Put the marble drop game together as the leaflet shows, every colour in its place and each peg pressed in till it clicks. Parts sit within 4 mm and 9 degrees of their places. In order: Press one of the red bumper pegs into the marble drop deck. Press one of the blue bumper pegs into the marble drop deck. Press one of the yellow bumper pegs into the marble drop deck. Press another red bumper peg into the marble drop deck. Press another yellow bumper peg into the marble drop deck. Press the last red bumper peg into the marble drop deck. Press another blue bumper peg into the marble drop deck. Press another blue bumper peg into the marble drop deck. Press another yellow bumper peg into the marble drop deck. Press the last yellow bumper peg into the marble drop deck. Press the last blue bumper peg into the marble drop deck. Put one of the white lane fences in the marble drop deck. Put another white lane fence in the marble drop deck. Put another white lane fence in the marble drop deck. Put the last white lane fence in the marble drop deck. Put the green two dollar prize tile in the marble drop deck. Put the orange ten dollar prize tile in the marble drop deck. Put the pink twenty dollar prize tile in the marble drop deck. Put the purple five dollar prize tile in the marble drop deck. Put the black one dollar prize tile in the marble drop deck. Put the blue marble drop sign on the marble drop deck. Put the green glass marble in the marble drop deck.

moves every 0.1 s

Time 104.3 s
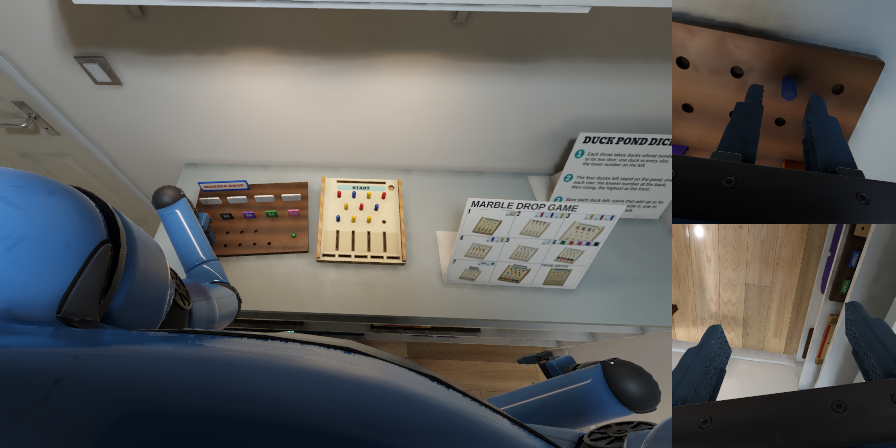C560 R620688247500600500470500595094e546649223 L392702349500600501400500495034e437645282

hold
hold
hold
L500505500
L500511499499500500500
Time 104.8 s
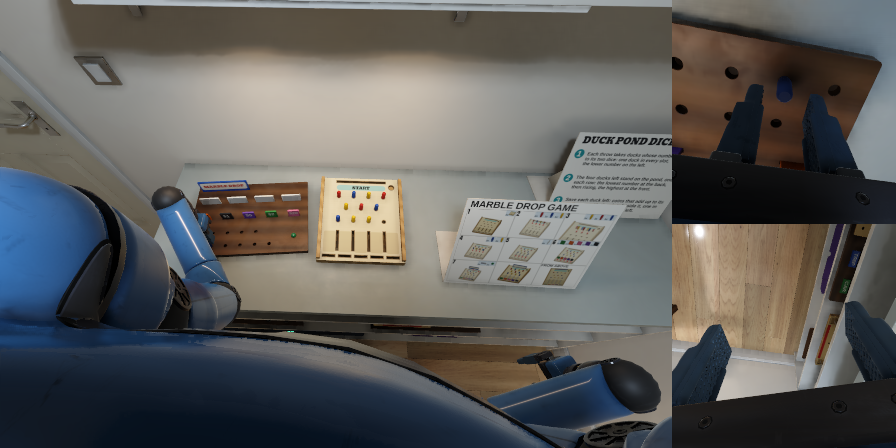C560 R619688247500600500470500595094e546649223 L392703349500600500400500495034e436645282

L500515499
L500515500
L501513499
L501509499
hold
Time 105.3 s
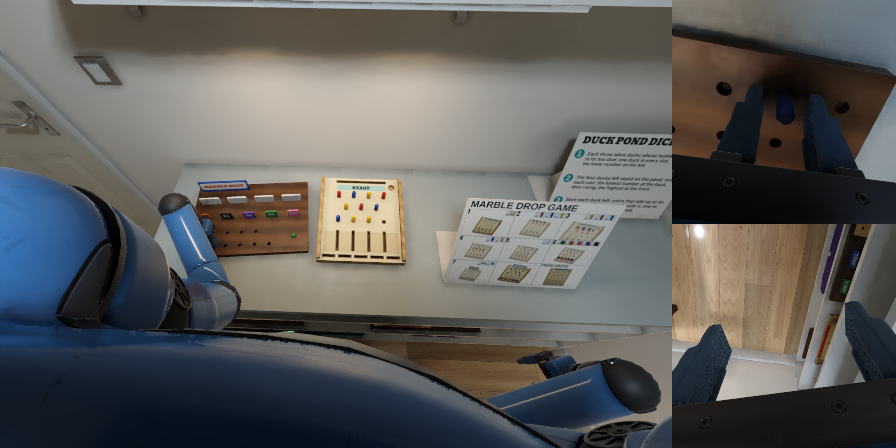C560 R619688247500600500470500595094e546649223 L392710349500600500400500495034e436645282

L500501500
L500500500500500500466
hold
hold
hold
hold
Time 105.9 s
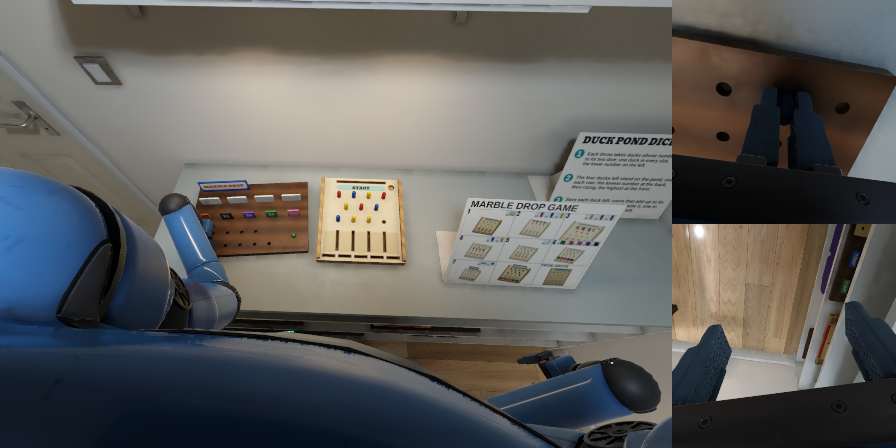C560 R620688247500600500470500595094e546649223 L392710349500600500400500495013e436645283

hold
L500498500
L500489500
L504479500
L520477503
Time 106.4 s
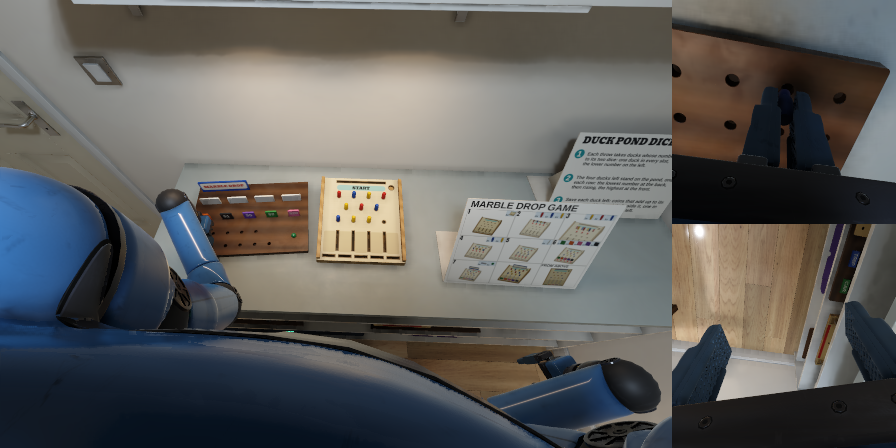C560 R620688247500600500470500595094e546649223 L394704349500600500400500495013e437646282

L537481505
L548488506
L552493507500501499500
L552496508
L552496508500501499500
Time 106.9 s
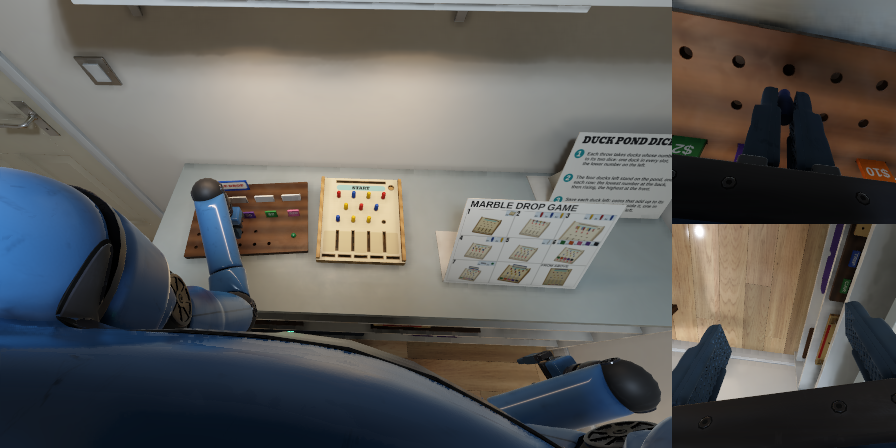C560 R619688247500600500470500595094e546649223 L420698353499600500400499496013e445648278

L552496507500501500500
L552495508500501500500
L552495508500501499500
L553495508500501499500
L553495508500501499500
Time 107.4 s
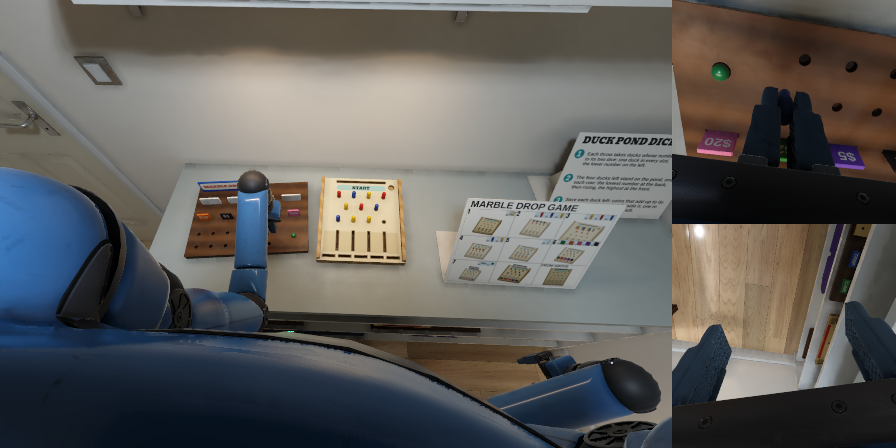C560 R619688247500600500470500595094e546649223 L449696357499600500400499498013e451648278

L552495508
L552495508500501499500
L552496507
L552495508500501499500
L552495508
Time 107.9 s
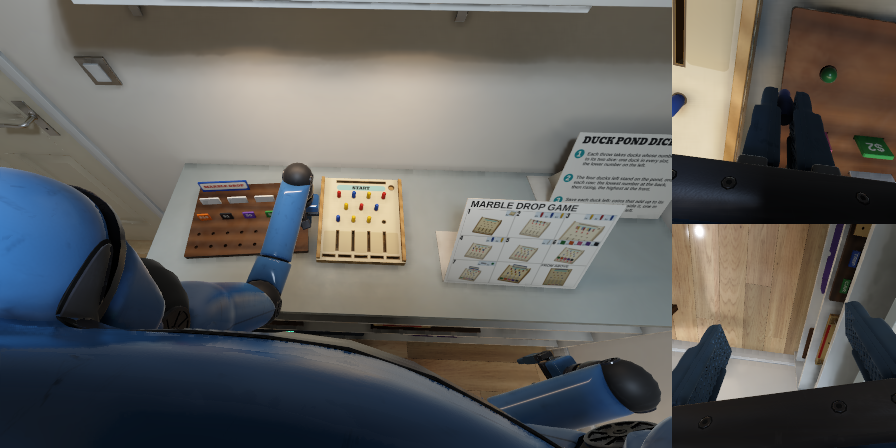C560 R620688247500600500470500595094e546649223 L478693361500600500400500500013e458646284

L553495508500501500500
L553496508500502500500
L552496508
L552497507
L552498507500501499500
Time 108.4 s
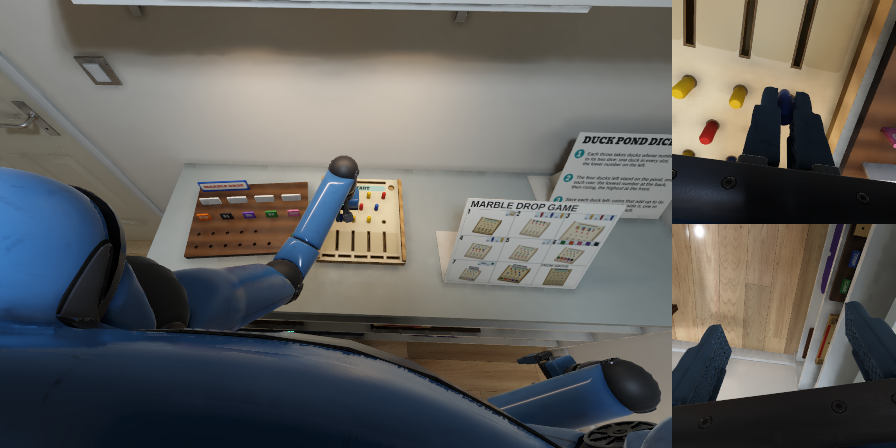C560 R620688247500600500470500595094e546649223 L507692365499600499400499502013e469641294

L552498507
L552497508
L552498508501501499500
L550501507
L546504506500501500500
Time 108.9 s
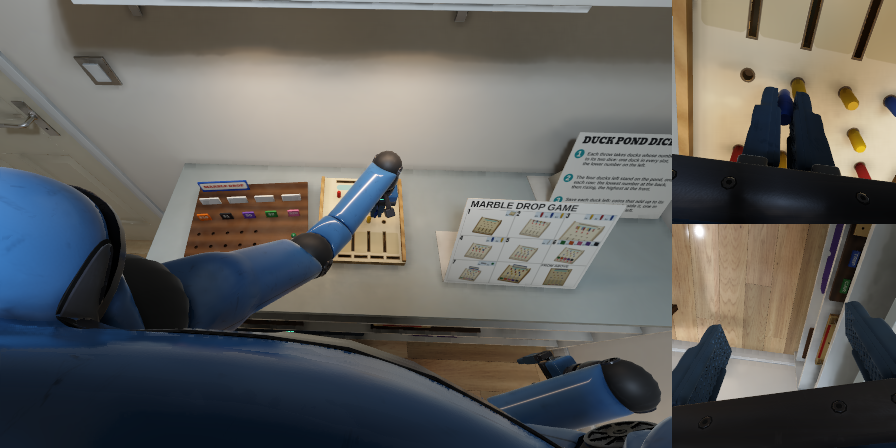C560 R619688247500600500470500595094e546649223 L535692369499600500400499503013e486630304

L532508505
L516510503
L505508501
hold
hold
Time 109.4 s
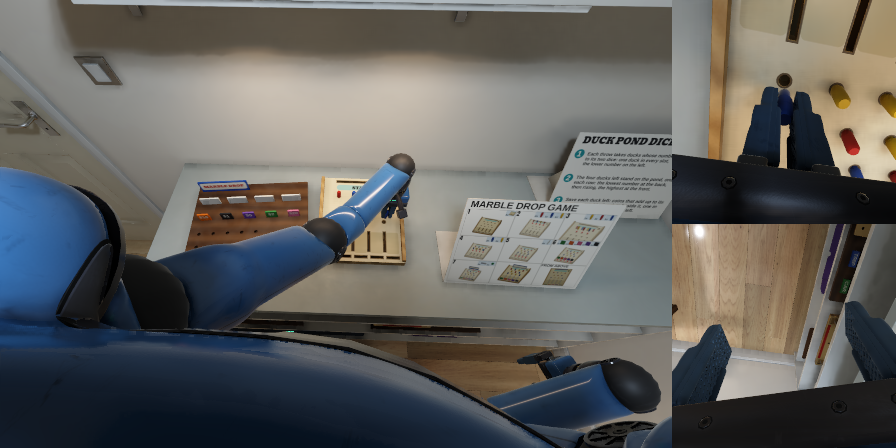C560 R620688247500600500470500595094e546649223 L542695370499600500400499504012e493623309

hold
L499507500500501499500
L499514500
L500515500
L500512500
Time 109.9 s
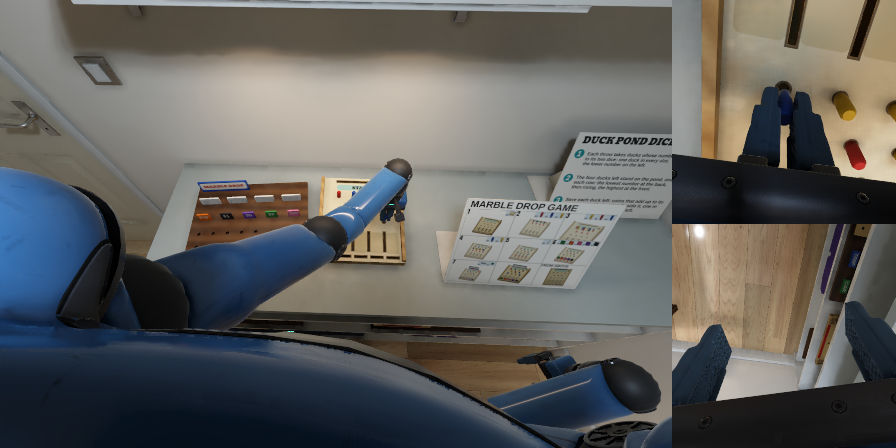C560 R619688246500600500470500595094e546649223 L542701370500600499400500505012e493622310

L500511500501500500500
L500512500
L499514500
L499515500
L499514500
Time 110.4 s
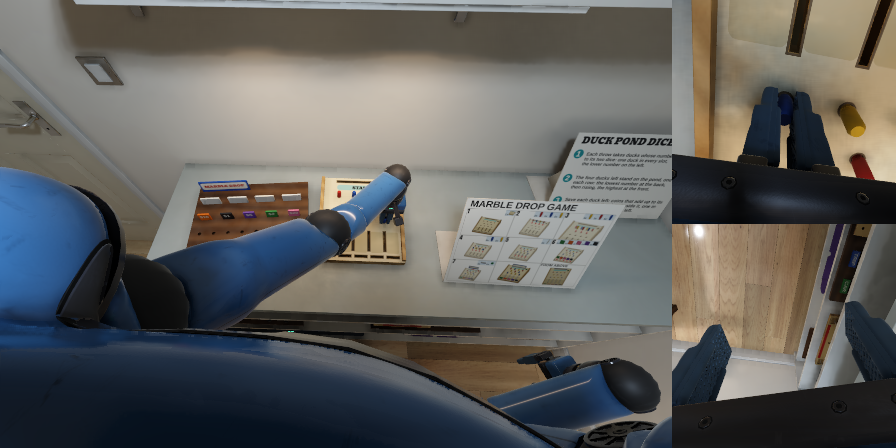C560 R620688247500600500470500595094e546650225 L543705371500600500400500505012e495619313

L499509500
L499506500
L499502500
L499501500
hold
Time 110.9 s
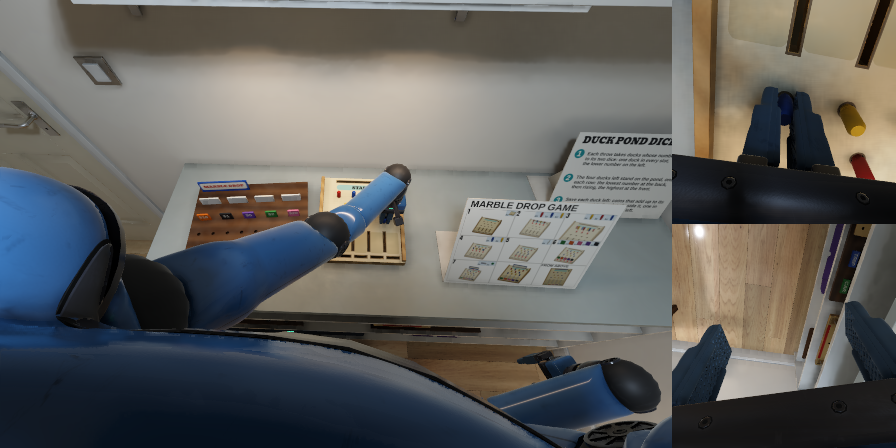C560 R619688246500600500470500595094e546649223 L542705370500600500400500505012e494620311

hold
L500500500500500500500
hold
hold
hold
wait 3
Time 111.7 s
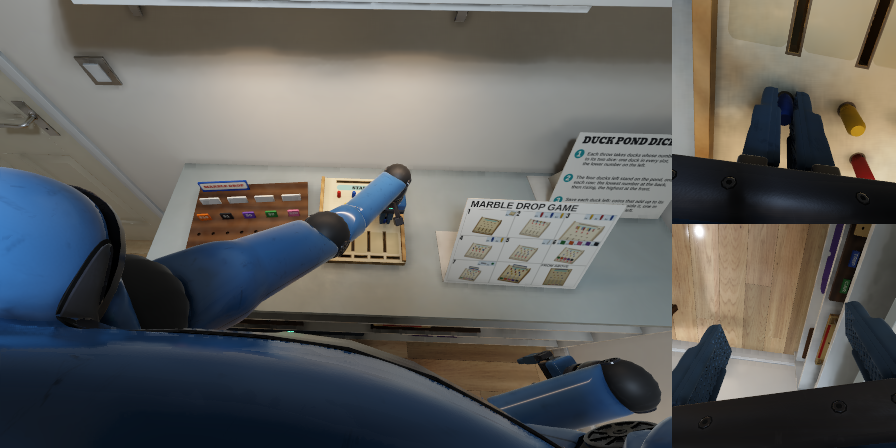C560 R619688247500600500470500595094e546650223 L542705370500600500400500505012e494620311

hold
L500500500500500500518
hold
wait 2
L500499500
L500492500
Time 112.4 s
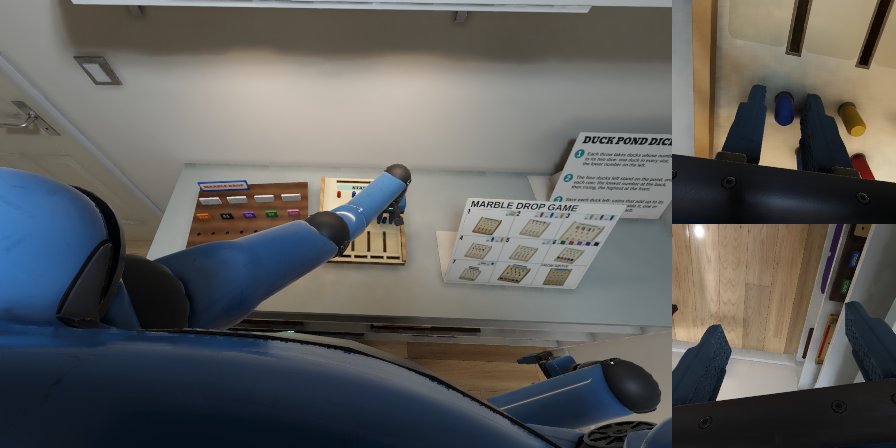C560 R619688247500600500470500595094e546649223 L542705370500600500400500505030e494620311

L499482500500500500496
L495476500500502500500
L490476501500504500500
L480483502499507501500
L467492504498511501500
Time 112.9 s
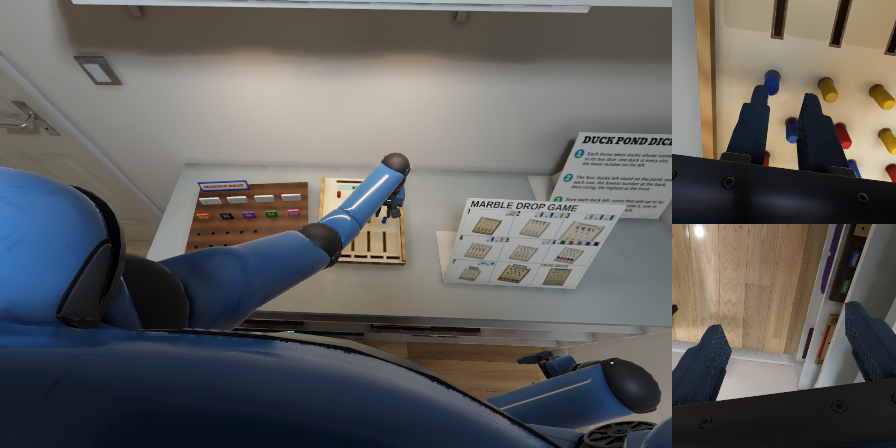C560 R619688247500600500470500595094e546649224 L537694371500600500401500511026e489626308

L456498506498512501500
L449500507498511501500
L446500508499511502500
L446500507499512502500
L446501507498513502500
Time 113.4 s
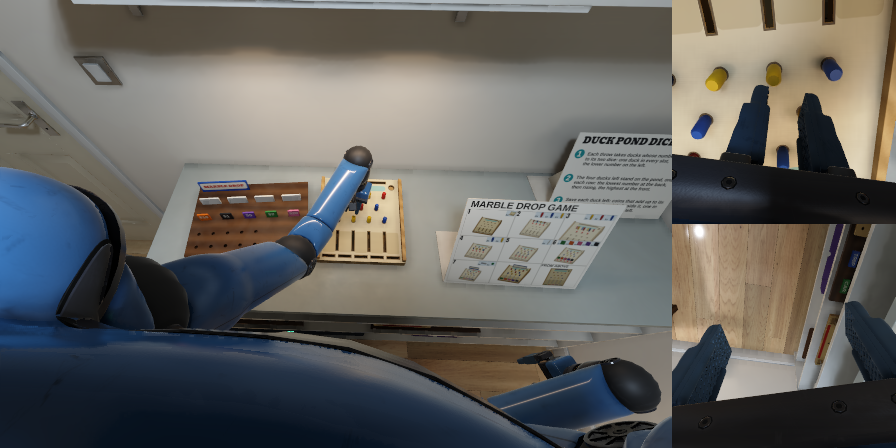C560 R620688246500600500470500595094e546649223 L510693374498600497406499533026e476634305

L446501507498514502500
L447501508499514502500
L446502507499515503500
L446502508499516503500
L446503508499516503500
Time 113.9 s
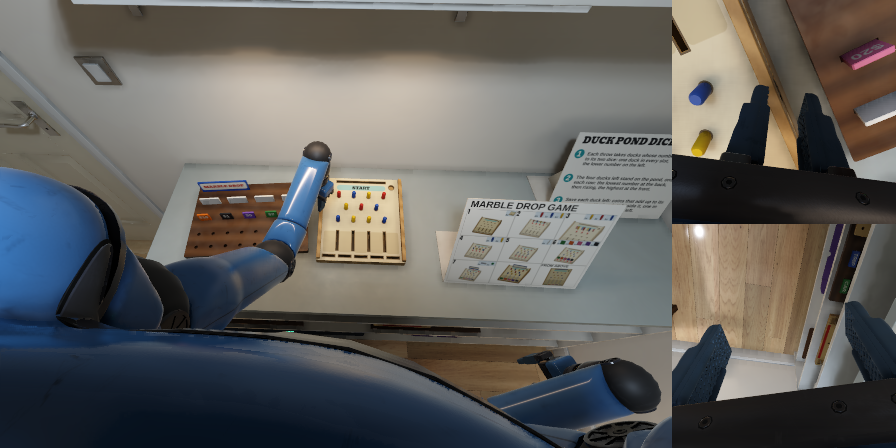C560 R620688247500600500470500595094e546649223 L480694379493600496419497558026e464637304

L447503508499516503500
L446503508499516503500
L446503508500515503500
L446502508500514502500
L446502508500513502500
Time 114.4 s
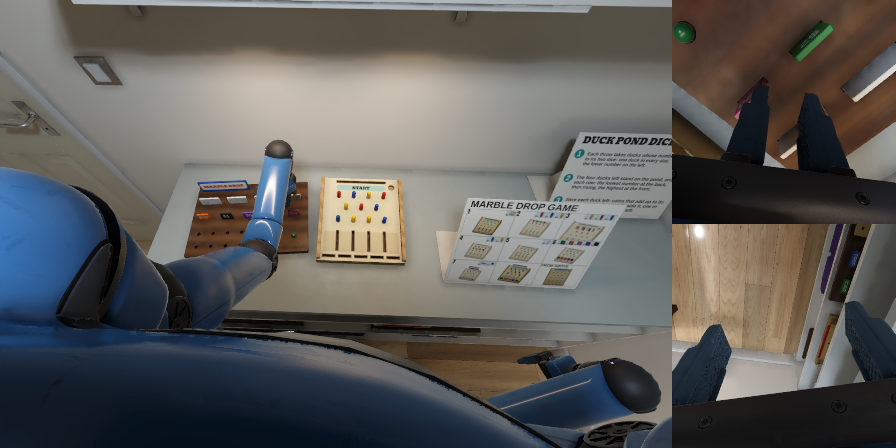C560 R619688247500600500470500595094e546649223 L451696383488599497439495579026e454637305

L446502508500512503500
L447503508500513503500
L447503508500513503500
L446502508501513503500
L446502508501514502500
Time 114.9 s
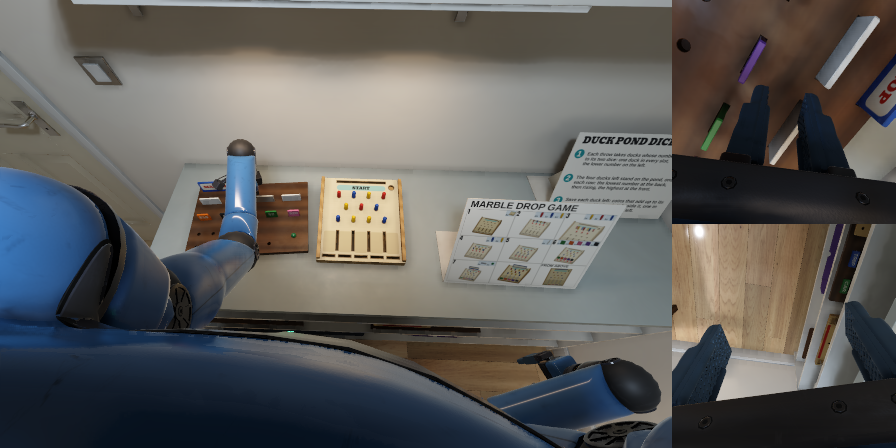C560 R619688246500600500470500595094e546649223 L421698388483599501461492592026e444635308

L446502508500515502500
L447502509500514503500
L447502508500513503500
L448503508500513503500
L457504507501511502500
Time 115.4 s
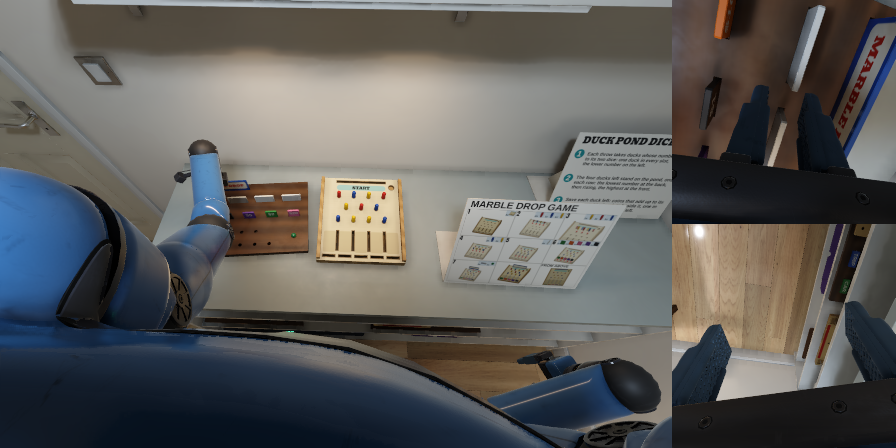C560 R620688247500600500470500595094e546649223 L391700392480598505486492599026e431627315

L471505505501508502500
L485504502500505501500
L495501501500503501500
hold
hold
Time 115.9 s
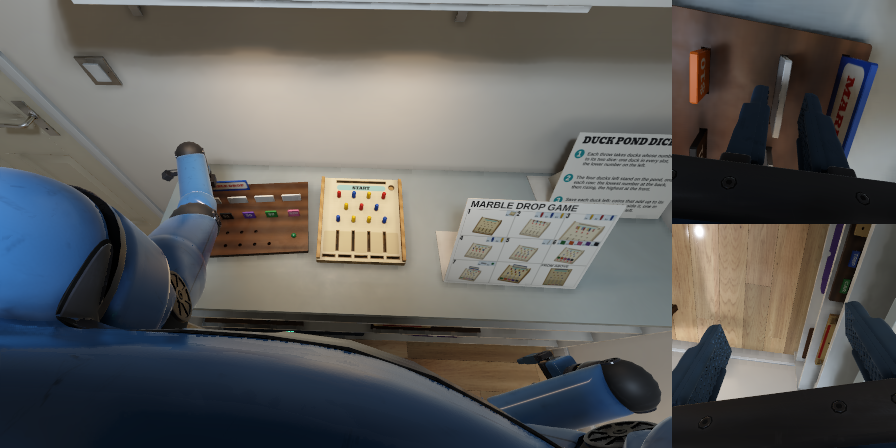C560 R620688247500600500470500595094e546649223 L383701393479597508496491600026e426623318

L501501500
L500508499500499500500
L500514499
L500515499
L500512499
